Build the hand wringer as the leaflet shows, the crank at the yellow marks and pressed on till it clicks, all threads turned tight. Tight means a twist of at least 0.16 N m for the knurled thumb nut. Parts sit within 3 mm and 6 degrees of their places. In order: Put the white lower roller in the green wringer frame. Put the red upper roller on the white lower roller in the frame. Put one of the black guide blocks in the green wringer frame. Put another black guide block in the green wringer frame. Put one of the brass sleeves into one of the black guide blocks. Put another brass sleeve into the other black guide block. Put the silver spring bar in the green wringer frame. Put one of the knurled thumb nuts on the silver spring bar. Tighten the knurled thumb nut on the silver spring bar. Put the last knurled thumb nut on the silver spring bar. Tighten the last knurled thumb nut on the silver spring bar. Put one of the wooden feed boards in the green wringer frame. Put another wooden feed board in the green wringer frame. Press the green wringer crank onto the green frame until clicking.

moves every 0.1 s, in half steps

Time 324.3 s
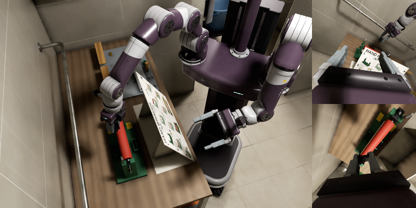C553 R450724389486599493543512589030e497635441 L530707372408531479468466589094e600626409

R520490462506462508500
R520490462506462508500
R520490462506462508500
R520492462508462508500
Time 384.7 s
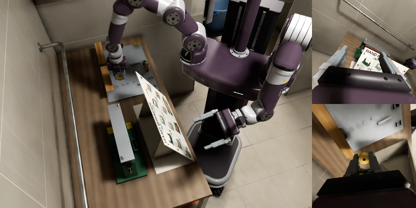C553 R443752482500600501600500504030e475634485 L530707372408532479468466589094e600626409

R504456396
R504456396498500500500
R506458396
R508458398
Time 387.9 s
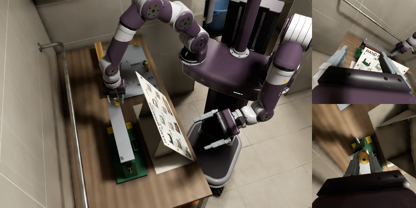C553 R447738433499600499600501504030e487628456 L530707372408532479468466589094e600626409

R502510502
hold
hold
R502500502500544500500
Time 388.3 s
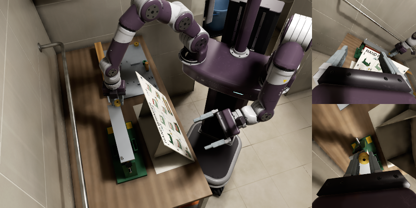C553 R447740433499600498600501504030e486629456 L530707372407531479468466589094e600626409

R502500502500588500500
R502500502500608500500
R502500502500610500500
R500500502500610500500
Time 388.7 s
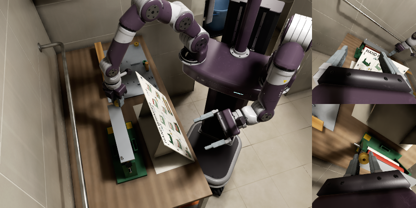C553 R448740433499600499579500438030e486629456 L530707372407531479468466589094e600626409

R500500502500610500500
R500500502500610500500
R500500504500612500500
R500500504500612500500
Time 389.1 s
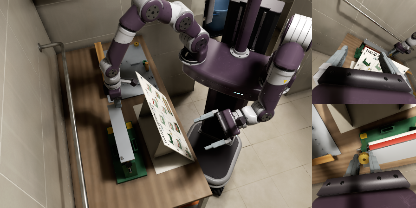C553 R448740432500600499510499400030e486629456 L530707372407531479468466589094e600626409

R500498506500610500500
R500498506500610500500
R500498506500610500500
R500498506500610500500
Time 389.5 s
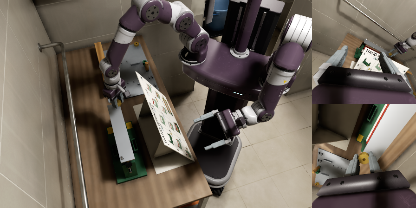C553 R448740432500600498435499424029e486629456 L530707372407531479468466589094e600626409

R502498508500610500500
R502498508500610500500
R502498508502610498500
R502498508502610498500
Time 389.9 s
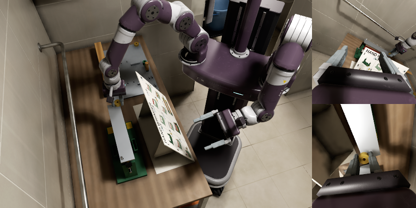C553 R447740432500600498400500494029e486629456 L530707372407531479468466589094e600626409

R502498508500608500500
R504498508500610500500
R504498508502604498500
R504498508502566498500
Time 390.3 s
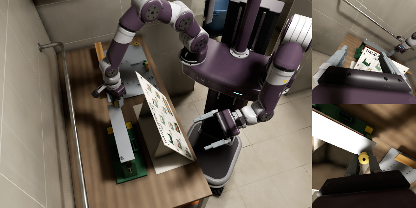C553 R447740432499600498425501567029e486629456 L530707372407532479468466589094e600626409

hold
hold
hold
R504498508502500500512
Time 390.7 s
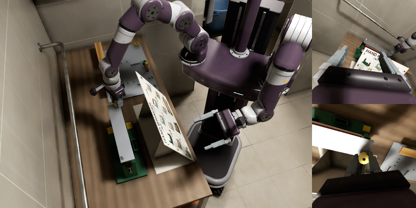C553 R447740432499600498433501574029e486629456 L530707372407532479468466589094e600626409

hold
hold
hold
R502500498500476500500
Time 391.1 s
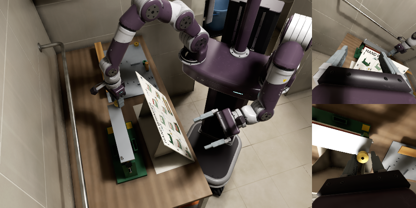C553 R447740433499600498432501573041e486629456 L530707373407531479468466589094e600626409

R502500498500434500500
R504498500500404500500
R504496502500394500500
R504496502500394500500
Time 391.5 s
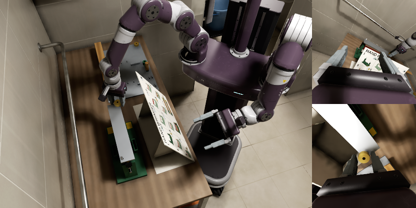C553 R447740433500600499401500513041e486629456 L530707372407531479468466589094e600626409

R502498502500394500500
R502498502500394500500
R502498502500392498500
R502498500500392500500
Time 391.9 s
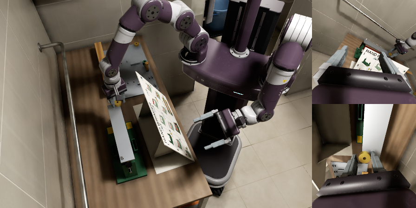C553 R447740433500600499421499439041e486630456 L530707372407531479468466589094e600626409

R502498500500394500500
R502498502500394500500
R502498502500394500500
R502498502500392500500
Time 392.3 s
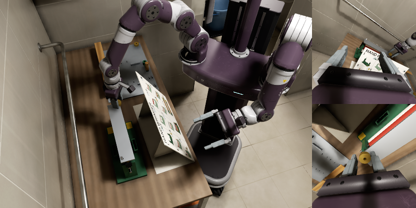C553 R447740433500600499486499401041e486630456 L530707372407531479468466589094e600626409

R502496500500392500500
R502496500500392500500
R502498502500394500500
R504498502500394500500
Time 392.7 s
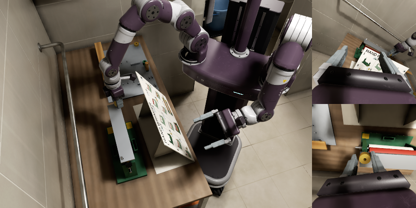C553 R447740433500600499561499421041e486630456 L530707372407531479468466589094e600626409

R502498502500394500500
R502498500500394500500
R502498500500392500500
R502498500500392500500
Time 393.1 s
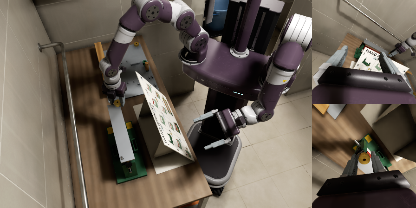C553 R447740433500600498599500487041e486630456 L530707372407531479468466589094e600626409

R502498502500394502500
R502498502500394502500
R504498502500392500500
R502498500500392500500
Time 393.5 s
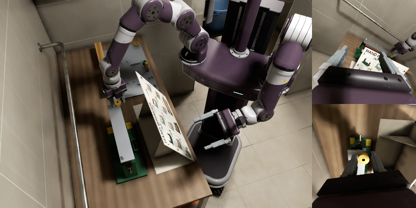C553 R447740433500600498579501561041e486630456 L530707372407531479468466589094e600626409

R502498500500394500500
R502498500500394500500
R504498502500392500500
R504498502500416500500
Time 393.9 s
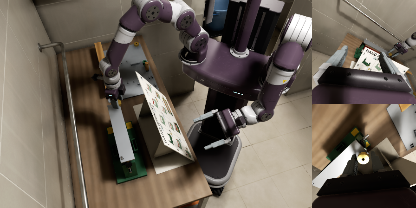C553 R447740433500600499515501599041e486630456 L530707372407532479468466589094e600626409

R502498502498458500500
hold
hold
hold
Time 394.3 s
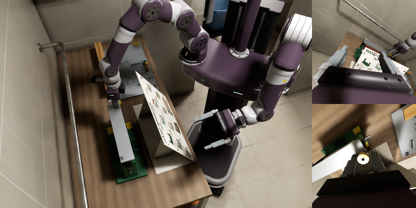C553 R447740433500600498504502600041e486630457 L530707372407531479468466589094e600626409

R504496500500502502481
hold
R504498504502500500500
hold
